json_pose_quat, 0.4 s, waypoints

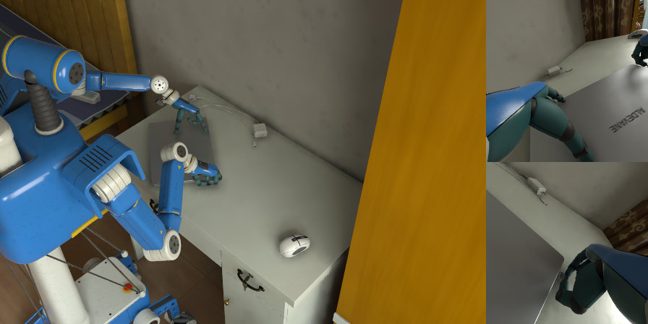R 479 -169 2, 2 -2 -100, 78 -63 3, 3, tips 18 33 106, 18 58 108, 6 44 63. L 619 81 26, -24 -34 -91, -77 63 -3, 74, tips 17 15 121, 16 -104 124, 6 -44 75. Base. Camera -416 -1240 1523, 50 50 -71, 70 -71 -1
{"right": {"position": [0.479, -0.169, 0.002], "rotation": [0.011, 0.902, 0.432, 0.006], "gripper": 0.003, "thumb": [0.018, 0.033, 0.106], "index": [0.018, 0.058, 0.108], "middle": [0.006, 0.044, 0.063]}, "left": {"position": [0.619, 0.081, 0.026], "rotation": [0.187, 0.417, -0.884, 0.104], "gripper": 0.074, "thumb": [0.017, 0.015, 0.121], "index": [0.016, -0.104, 0.124], "middle": [0.006, -0.044, 0.075]}, "base": [0.000, 0.000, 0.000]}

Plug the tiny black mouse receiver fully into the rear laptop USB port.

{"right": {"position": [0.479, -0.170, -0.006], "rotation": [0.015, 0.896, 0.443, 0.005], "gripper": 0.000, "thumb": [0.018, 0.036, 0.105], "index": [0.019, 0.054, 0.106]}, "left": {"position": [0.615, 0.083, 0.011], "rotation": [0.193, 0.417, -0.884, 0.090], "gripper": 0.059, "thumb": [0.013, 0.006, 0.123], "index": [0.013, -0.089, 0.127]}}
